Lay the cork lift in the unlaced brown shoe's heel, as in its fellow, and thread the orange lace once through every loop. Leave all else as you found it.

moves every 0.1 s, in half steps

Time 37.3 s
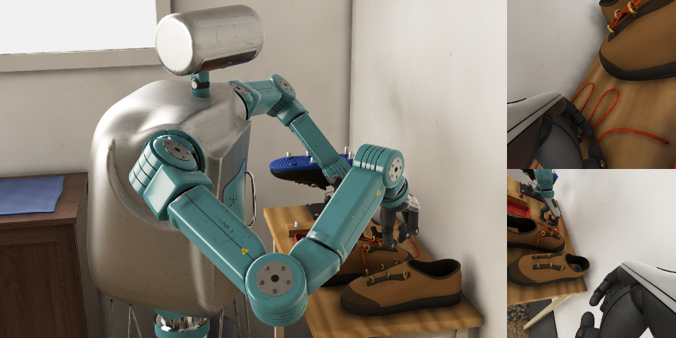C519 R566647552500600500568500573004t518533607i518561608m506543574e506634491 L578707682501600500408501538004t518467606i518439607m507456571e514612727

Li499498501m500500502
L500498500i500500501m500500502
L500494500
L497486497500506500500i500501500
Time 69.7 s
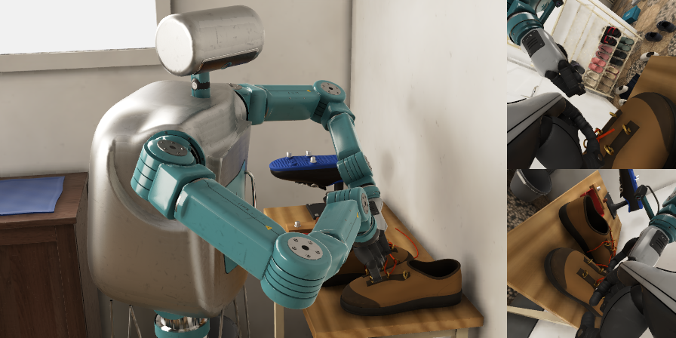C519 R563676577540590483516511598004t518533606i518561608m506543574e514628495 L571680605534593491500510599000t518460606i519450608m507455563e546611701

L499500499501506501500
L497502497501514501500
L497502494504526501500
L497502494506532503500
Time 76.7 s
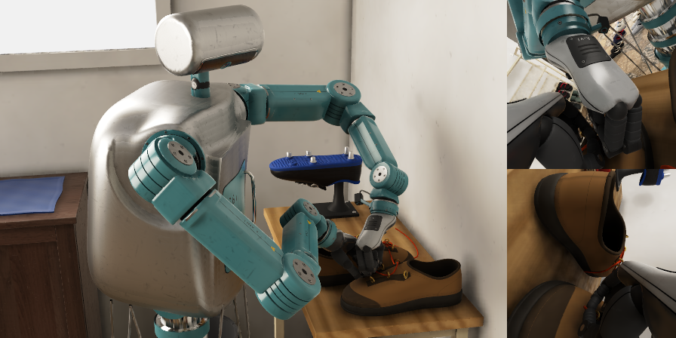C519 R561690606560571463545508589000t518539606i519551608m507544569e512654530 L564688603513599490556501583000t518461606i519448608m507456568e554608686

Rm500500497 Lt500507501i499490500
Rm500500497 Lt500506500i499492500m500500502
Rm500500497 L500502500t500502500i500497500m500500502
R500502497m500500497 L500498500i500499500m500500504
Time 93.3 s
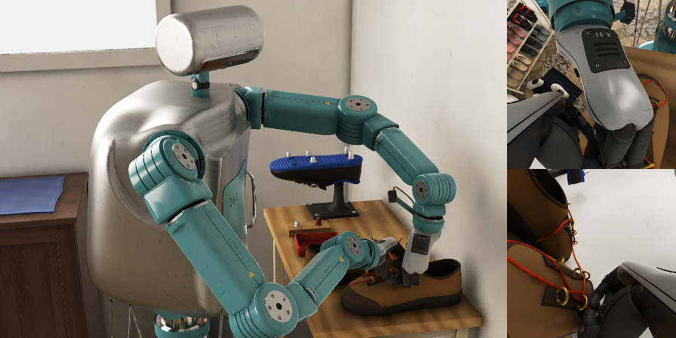C519 R580686597563578507541459582000t518536605i519557607m506543573e501659514 L584686595509585553532448579000t518461607i519449609m507455563e559609647

Rt500497501i498506501m500500501
Ri498505501
Ri499503500
R499498501i499500500
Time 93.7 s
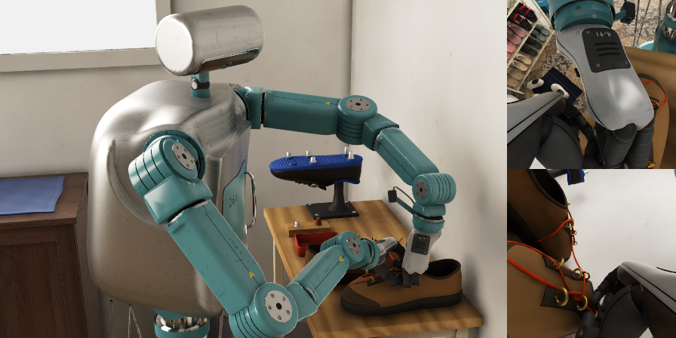C519 R580686597563578507541459582005t517533606i518563608m506543574e501659514 L584686595509585553532448579000t518461607i519449609m507455563e559609647

R494494500i500499499
R492490500501498501500t500503499i500497499m500500499 L500500500500498500500
R487488498506496503500t501505498i501495498m500500497 L500500500501496501500
R489490497511490503500t500499500i500499500m500500501 L500502500504494504500
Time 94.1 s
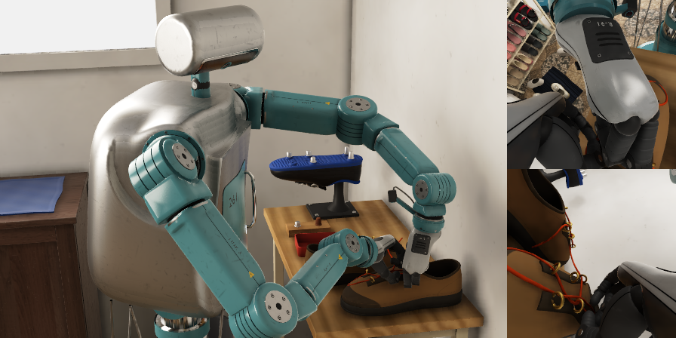C519 R579684597562578509541459581002t518535606i518561607m506543573e501658512 L584686595508584553531448579000t518461607i519449609m507455563e559609647

R493494496518484507500t500501500i500499500m500501500 L500502500506488509500
R497494494524480510500t500497501i500501501m500500502 L501502501507484513500
R500496492527478510500 L503500503507482516500
R499498490527476510500 L501502501507480516500
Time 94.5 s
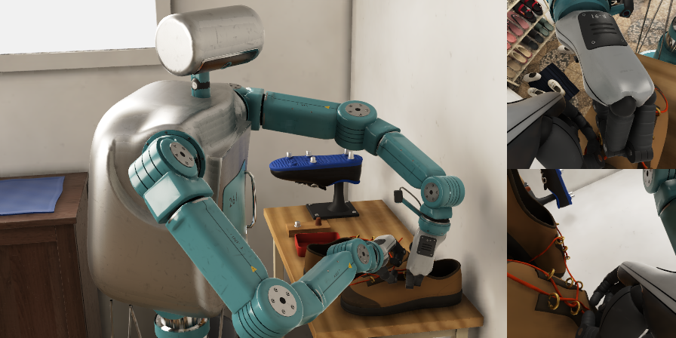C519 R577683597555578529533448579003t518534606i518561608m506543574e503652505 L583686596495582557527446580000t518461607i519449609m507455563e558612642

R500498492528476512500 L501502501507480516500
R500496492528478512500 L501502501506484511500
R502496490525478512500 L501502501504490507500
R500498492521482510500 L501500501504494504500
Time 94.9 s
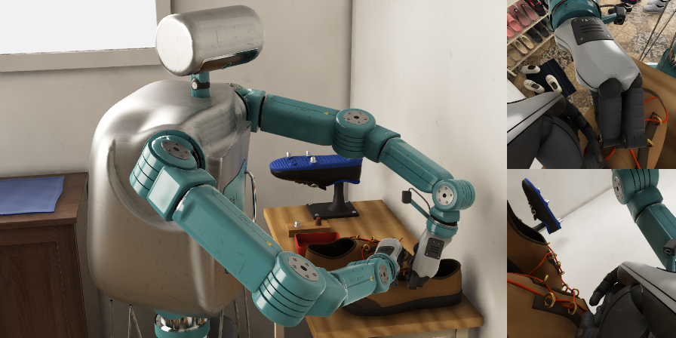C519 R577682596542574552525435572004t518533606i518561608m506543574e512636500 L583686596481579559523445581000t517461607i519449609m507455563e556615637

R501498496515486507500
R499500499510490504500
hold
hold
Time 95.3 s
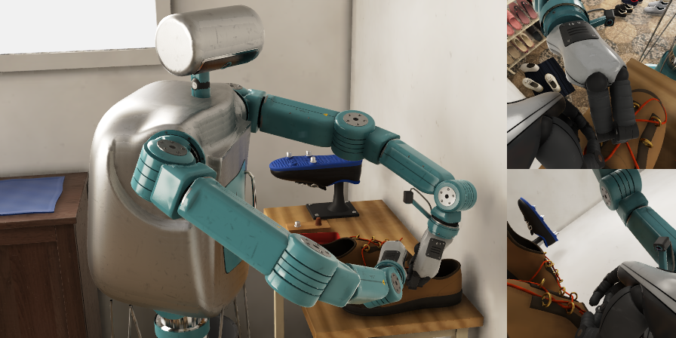C519 R576682595536571561522431569004t518533606i518561608m506543574e516631501 L583686596480578559522445580000t517461607i519449609m507455563e555615636

hold
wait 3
R500500503
hold
hold
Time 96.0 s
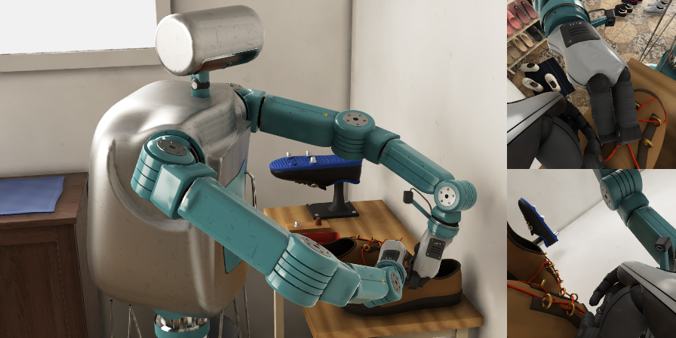C519 R576682596536571560522431569004t518533606i518561608m506543574e516631501 L583686596480578559522445580000t517461607i519449609m507455563e555615636

hold
R500500500496502499500
R499500501490504498500
R499498504483508497500
R500498506477512494500
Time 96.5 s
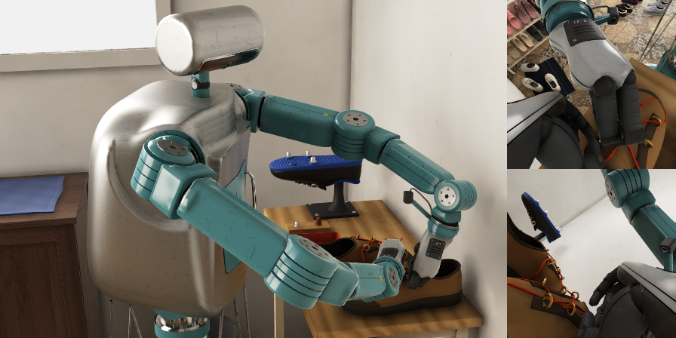C519 R576682596538575554523435572004t518533606i518561608m506543574e515632500 L583686596480578559522445580000t517461607i519449609m507455563e555615636

R499500507473514493500
R499500507470514493500
R500500506470514493500
R503502506473512493500
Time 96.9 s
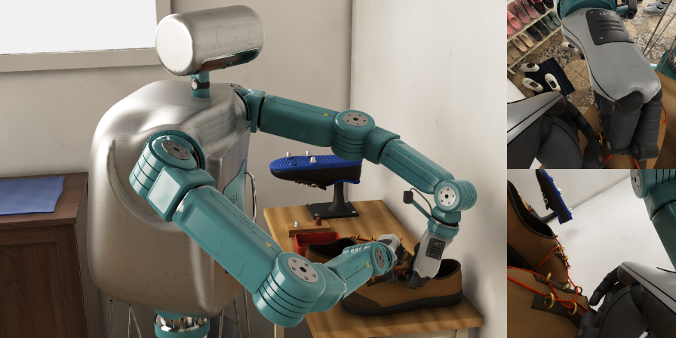C519 R577682597547581534528450582004t518533606i518561608m506543574e511641501 L583686596480578559522445580000t517461607i519449609m507455563e555615636

R506506506477510494500
R510508504482508496500
R511510503490506498500
R510512502
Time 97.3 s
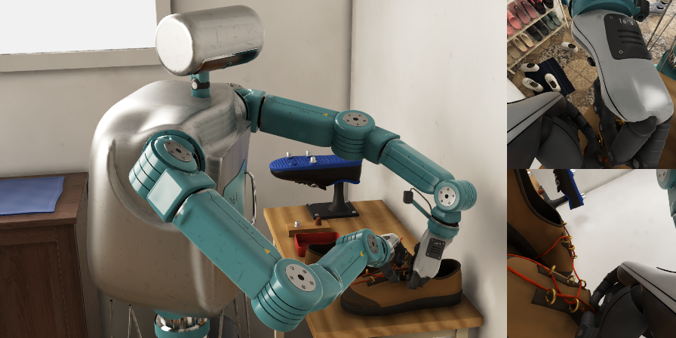C519 R579684597551584521531460586004t518533606i518561608m506543574e510644505 L583686596480578559522445580000t517461607i519449609m507455563e555615636

R507508501
R506506500
hold
hold
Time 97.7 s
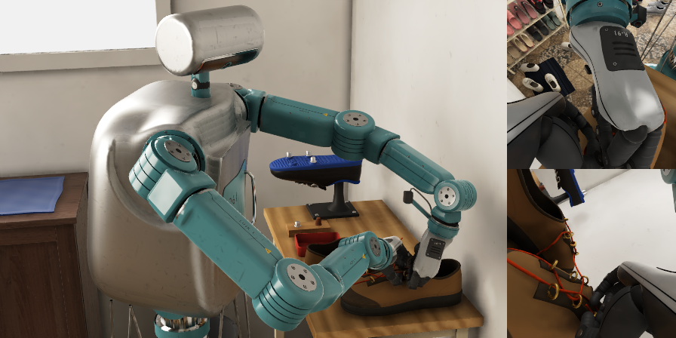C519 R580685597551584520532460586004t518533606i518561608m506543574e511645506 L583686596480578559522445580000t517461607i519449609m507455563e555615636

hold
R501500501t500505500i500495500
R501502501
Ri501495500
Ri501495500
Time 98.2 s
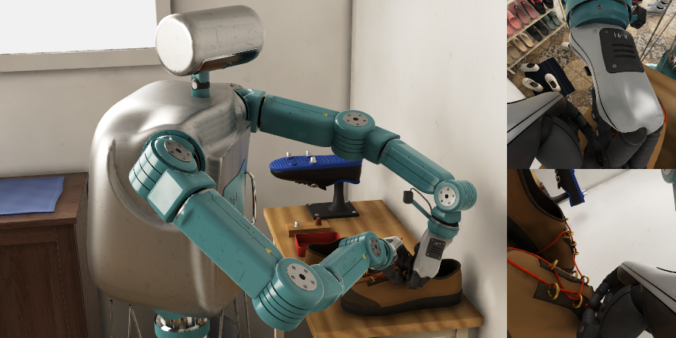C519 R580685597551584520532460586000t518537606i519557608m506543574e511645506 L583686596480578559522445580000t517461607i519449609m507455563e555615636

Ri501495500
Rt499501500i500495500
Rt500503500i501495499
Rt500504500i501495498
Rt500505499
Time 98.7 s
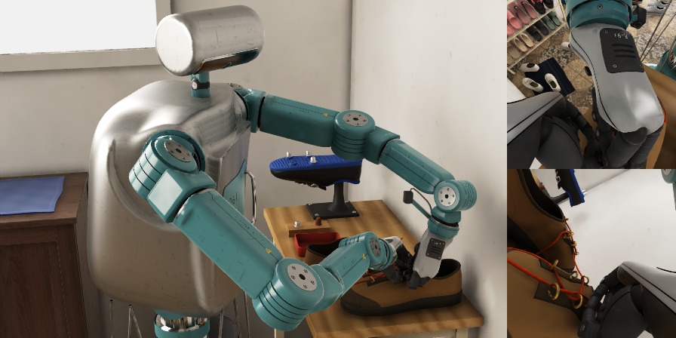C519 R580685597551584520532460586000t518538608i520552609m506543574e511645506 L583686596480578559522445580000t517461607i519449609m507455563e555615636

Rt500502498i500498498
Rt500504497i500495497m500500498
Rt501506496i501493496m500500497
Ri501493496m500500497
Rm500500497
Rm500500497
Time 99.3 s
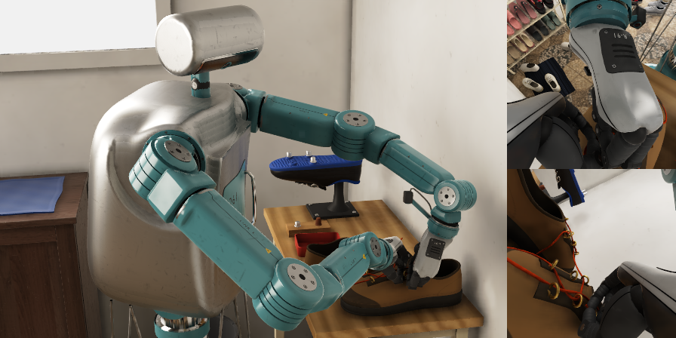C519 R580685597551584520532460586000t518539606i519550608m506543570e511645506 L583686596480578559522445580000t517461607i519449609m507455563e556615636

Rt500507497m500500497
Rm500500497 Lt501495497i501504496m500500502
Rm500500497 Lt500501498i500497498m499501506
Rm500500497 Lt500505499i499492499m499499507
Rm500500497 Lt500507500i499491500m500501505
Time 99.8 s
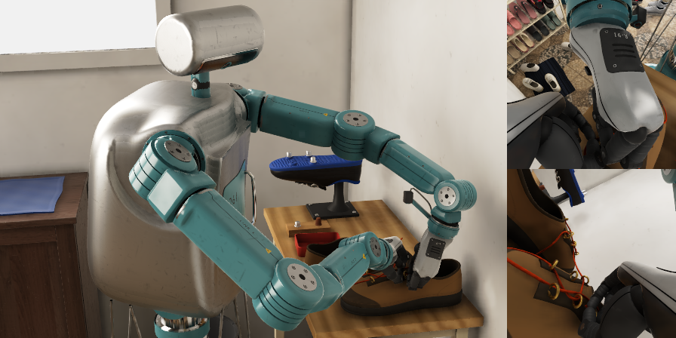C519 R580685597551584520532460586000t518540607i519551609m507543566e511645506 L583686596480578559522445580000t517462605i519445607m506456568e556615636

Rm500500497 Lm500500503
Rm500501498 Lm500500502
R500498500 L501498499m500500502
R499494501m500501499 L503494494m500500502
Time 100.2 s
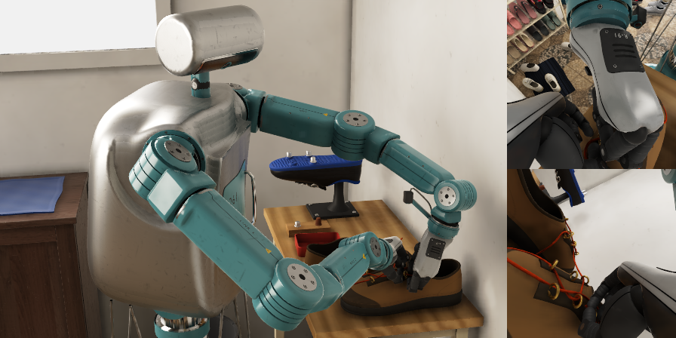C519 R580685597551584520532460586000t518540607i519551609m507544563e511645506 L583686596480578559522445580005t517467606i518438608m506456571e555615636

R494488503499498501500 L504488490499500501500i500501500m500500502
R490482504496496504500 L504482487496498501500m500500502
R480484508489490508500 L499482490491496503500
R474486511483484514500 L493486496484492504500
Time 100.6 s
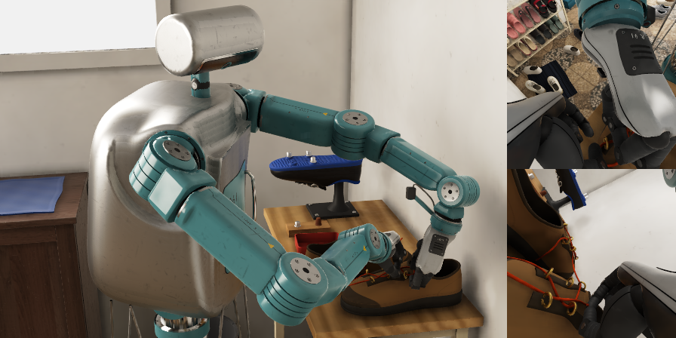C519 R577682598548586519530464588000t518541606i519550608m507545563e514640505 L584683594478579557522447582005t517467606i518439608m506456574e555614635

R470492510480480520500e549414502 L484490504476490507500
R469496505479478521500 L479494510470488510500
R467500501476478521500 L474496511469486511500e510502588
R468504495476478521500 L474496511469486511500
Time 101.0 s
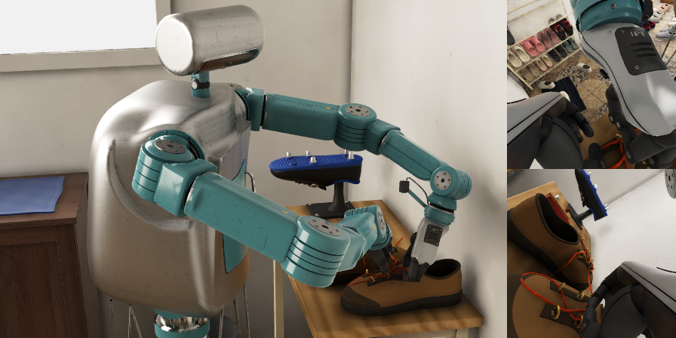C519 R570682599533594511520482596000t518541606i519550608m507545563e523623507 L579682594469587538517465592005t517467606i518439608m506456574e559614651

R469502494479480521500 L474496511469486511500
R470504495480480520500 L474498511469486511500t500499500
R476502498483484517500 L474498511469488511500
R484502498489490511500 L474500511470488510500
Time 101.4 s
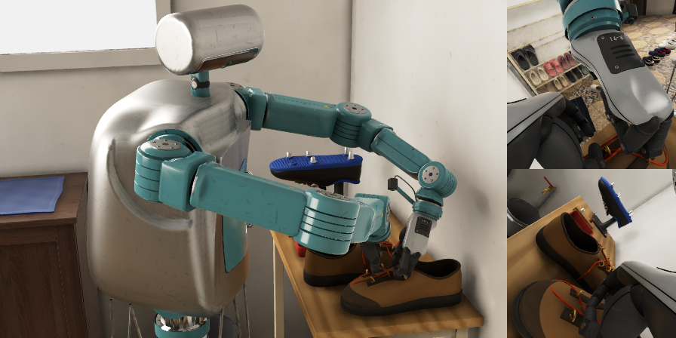C519 R564683598520598501507498600000t518541606i519550608m507545563e527614511 L574681595460591515510488599004t518467606i518439608m506456574e557618667

R492500500494494506500 L474502508477490508500
L479506507486494506500
L483510503
L484512501499498501500
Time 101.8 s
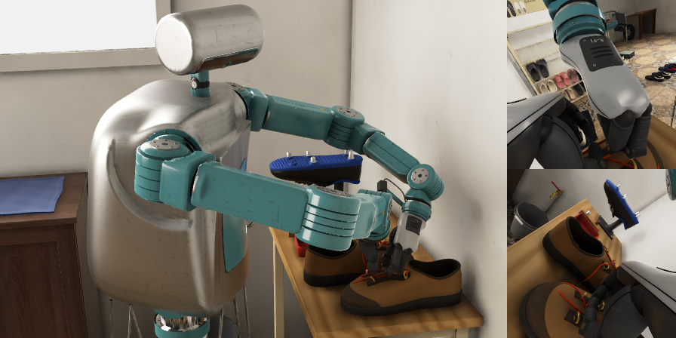C519 R563683598518598499505500600000t518541606i519550608m507545563e528613512 L569682596456590502505500600004t518467606i518439608m506456574e555622675

L486510500
L492508500
hold
hold
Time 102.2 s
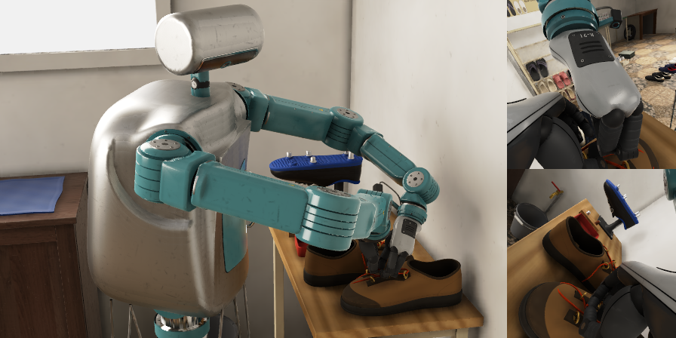C519 R563683598517598499505500600000t518541606i519550608m507545563e528613512 L567684596456590502505500600004t518467606i518439608m506456574e554623676

hold
L499502501t500496500i500504500
Li500505500
Li501505500
Lt500498500i501505500
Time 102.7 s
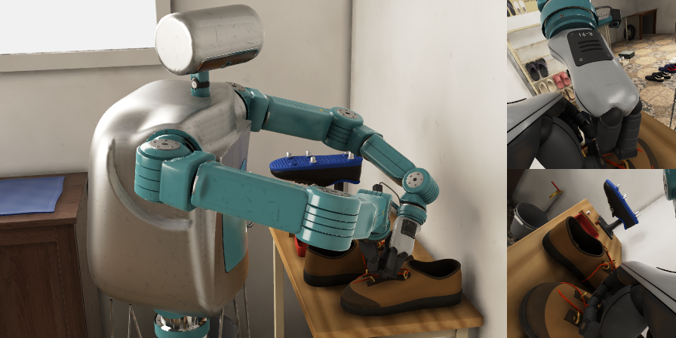C519 R563683598517598499505500600000t518541606i519550608m507545563e528613512 L567684596456590502505500600000t518463606i519443608m506456574e554623676

Li501505500
Lt500498500i500505499
Lt500498500i500505499
Lt500496500i501505499
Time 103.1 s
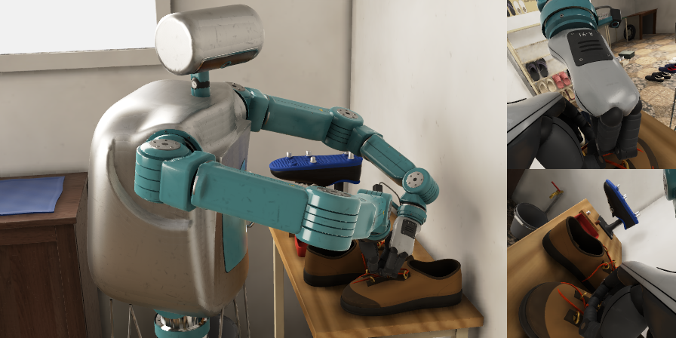C519 R563683598517598499505500600000t518541606i519550608m507545563e528613512 L567684596456590502505500600000t518462607i519448608m506456574e554623677

Lt500495500
hold
Lt500497498i500503497
Lt500495496i500506495m500500498
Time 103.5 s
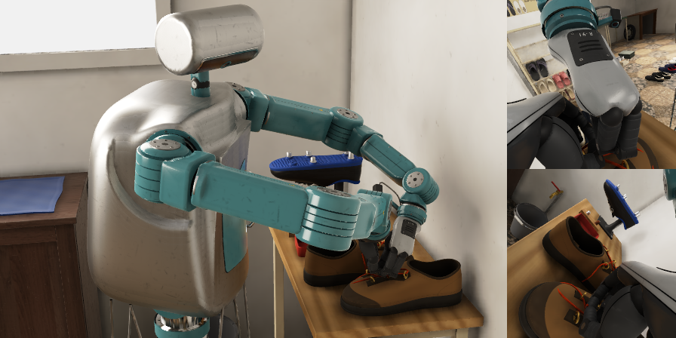C519 R563683598518598499505500600000t518541606i519550608m507545563e528613512 L567684596456590502505500600000t518461607i519449609m506456574e554623677

Lt500493495i501508494m500500497
Lt501493496m500500497
Rt500504497i501495496m500500501 Lm500500497
Rt500499499i500501498m500499505 Lm500500497
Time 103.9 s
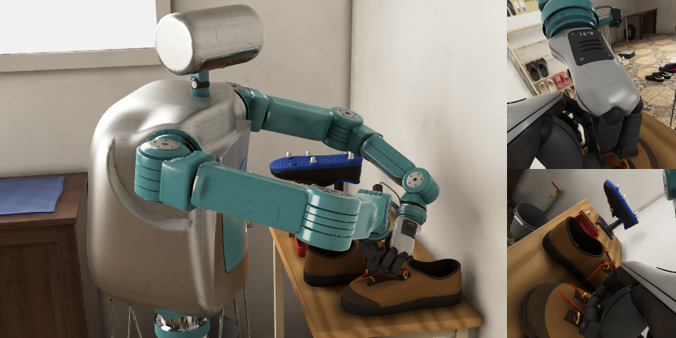C519 R563683598517598499505500600000t518541606i519551608m507545563e528613512 L567684596456590502505500600000t519461607i523450608m506456570e554623676

Rt500494501i499508500m500499510 Li498506496m500500497
Rt500492502i499510500m500500507 Lm500500497
Rt500492502i499509500m500500503 Lm500500497
Rt499494500i499504500m500500502 Lt499494497m500500497
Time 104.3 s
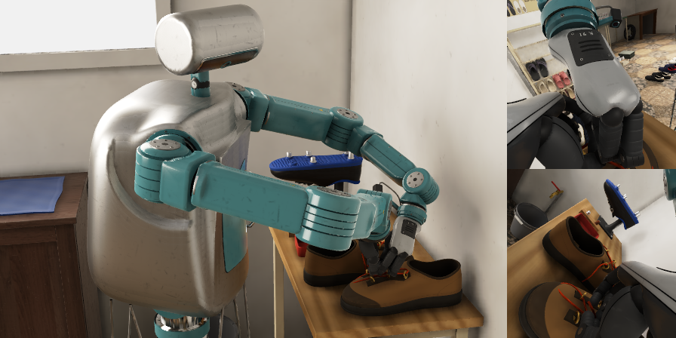C519 R563683598518598499505500600004t518533607i518561608m507544571e528613512 L567684596456590502505500600000t519461607i523450608m506456566e554623676

Rt499496500i500501500 Lt499496498i497504497m500500497
Rm500500502 Lm500499499
R499500499t500501500m499500502 Lm500500501
R496500499t500502500
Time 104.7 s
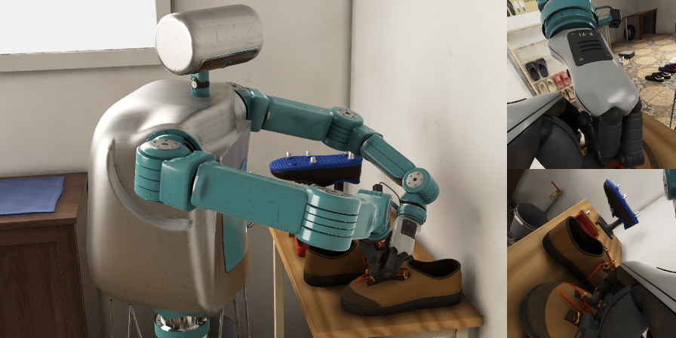C519 R563683598517598499505500600006t517531607i518561608m506543574e528613512 L567684596456590502505500600000t517461607i519449608m507456565e554623676

R492496497m500500501 L501500501499500499500i501505497m500500502
R486492494 L503498503497500494500
R482490487t500501500 L506494506496498487500e498486521
R479486479 L510490510495496480500e497480534
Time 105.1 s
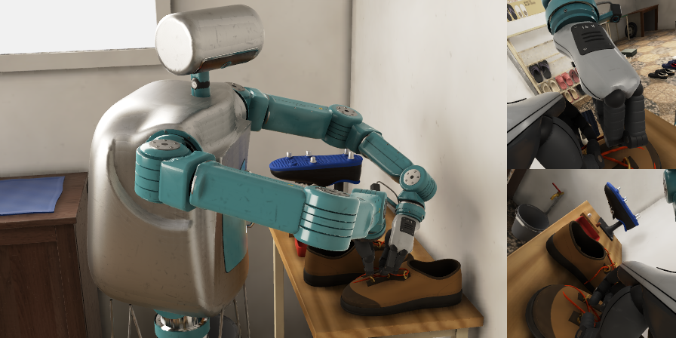C519 R560681596518598499505500600005t518533607i518561608m506543574e527612509 L568683597462592500504502600000t517461607i519449608m507456566e554622679

R482486476e492482474 L513488516492494474500e491482542
R490486479 L515486519489494472500
R497490486 L517484520489494469500
R504494490496500499500 L517486520490494467500
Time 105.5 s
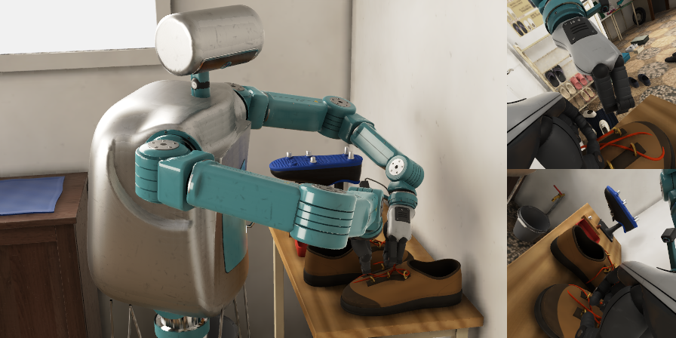C519 R558679592518598499505500600004t518533607i518561608m506543574e525610505 L572681601483598492501508600000t517461607i519449608m507456566e551618688

R514494489493502493500 L517486517490494467500
R526492486487504487500 L515486519489494469500
R533490482483504483500 L517486520489494469500
R538486479480504480500 L517488520490494467500e480486537
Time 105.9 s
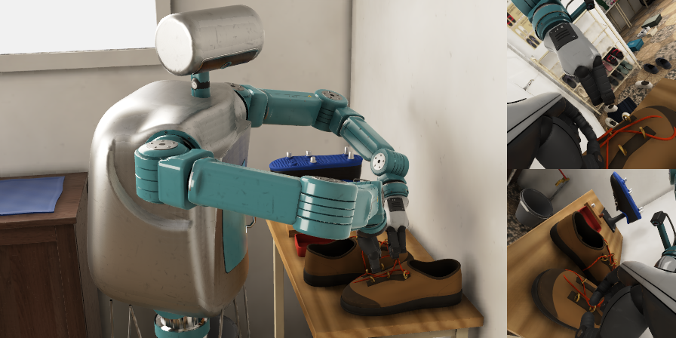C519 R564677588527596489508509599004t518533607i518561608m506543574e526606506 L576678604506599484499516599000t517461607i519449608m507456566e547616697

R540486478482504479500 L514490517490494470500e481486532
R537488481483504480500 L511494514490496473500
R528492483486502486500 L510500513493496479500
R520492489490502490500 L506508509496498487500
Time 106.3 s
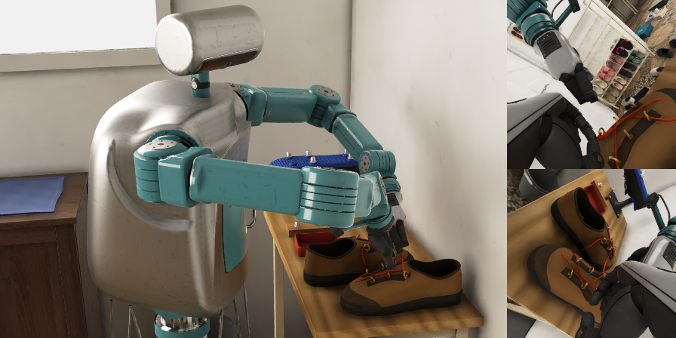C519 R571674584538590478512519597004t518533607i518561608m506543574e527602508 L579677607524595479499522598000t517461607i519449608m507456566e543614703

R511496494494502494500 L503510503499500493500
L501508501500500497500
L501506501
R500500500
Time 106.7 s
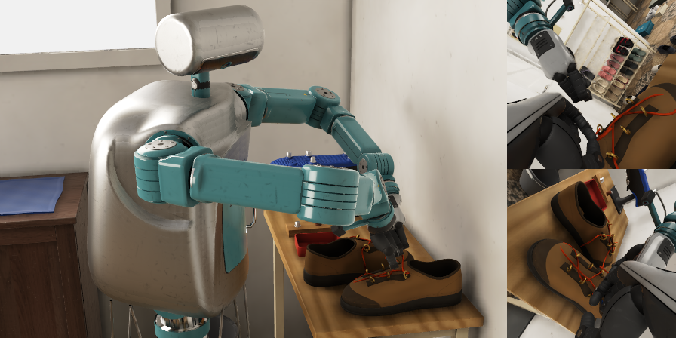C519 R572674583539589476513521597004t518533607i518561608m506543574e527602508 L580679607526594479500522598000t517461607i519449608m507456566e543615704

hold
hold
R503502497499496499500 L497504497506494492500
R507504496499492499500 L494510497511488483500
R514508492497486497500 L494510497514486478500
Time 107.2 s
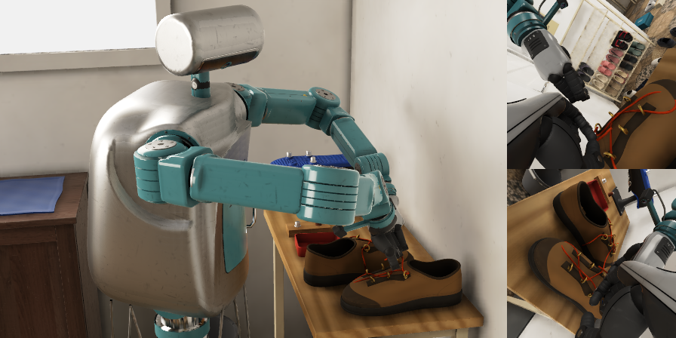C519 R573674583541588477510521597004t518533607i518561608m506543574e527602508 L579680607532593484497518598000t517461607i519449608m507456566e543617703

R520512489497480497500 L499508499513486476500
R523514489499478496500 L499506499507490485500
R521512487497478497500 L499506499
R516510490497484497500 L497506500
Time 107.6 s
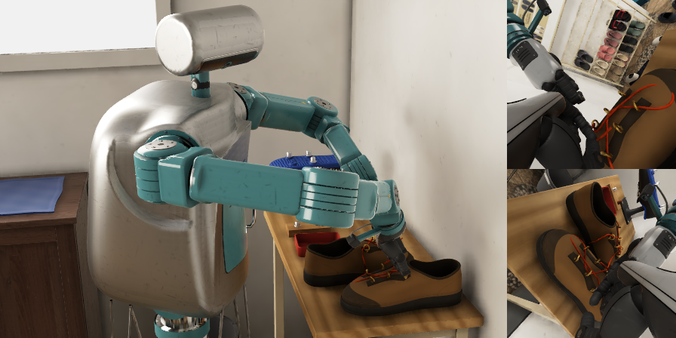C519 R577677581546587481496523597004t518533607i518561608m506543574e527603508 L579681607542590492492513599000t517461607i519449608m507456566e541623703

R511506494497490497500 L494508500501500499500
R506504497499494499500 L492508500
L493508499500500500500
L493508499498500510500
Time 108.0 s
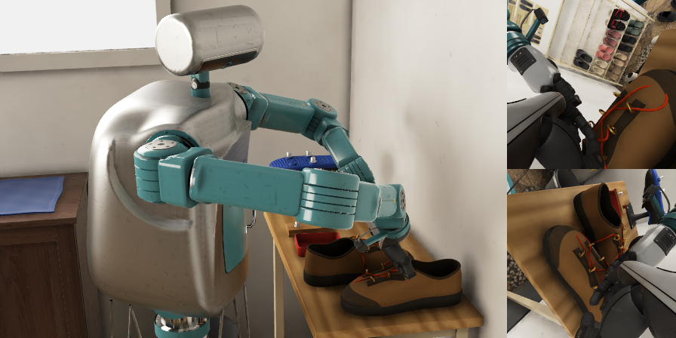C519 R579678580548586483491524597004t518533607i518561608m506543574e527603508 L578683607543590492492512599000t517461607i519449608m507456566e541624703

L493510499497500520500
L494512500497500525500
L494510500498500527500
L493508499498500527500
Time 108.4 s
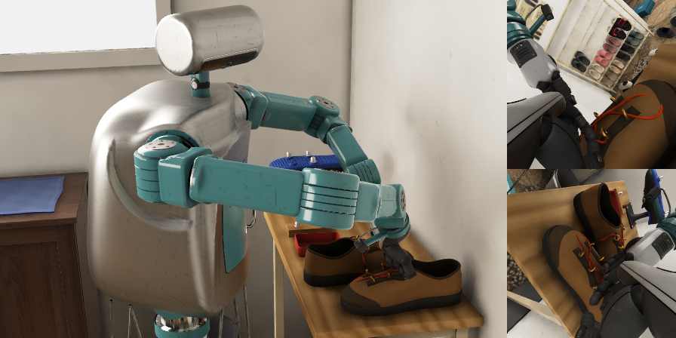C519 R579678580548586483491524597004t518533607i518561608m506543574e527603508 L576685607528596491489513599000t517461607i519449608m507456566e543621702

L492506497497500525500
L493504499498500518500
L494502500500500511500
hold
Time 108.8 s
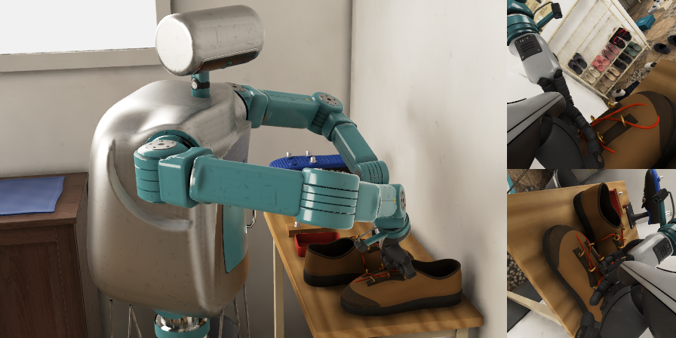C519 R579678580548586483491524597004t518533607i518561608m506543574e527603508 L574686607514598490488512599000t517461607i519449608m507456566e545619700

hold
L500500500499500501500
hold
hold
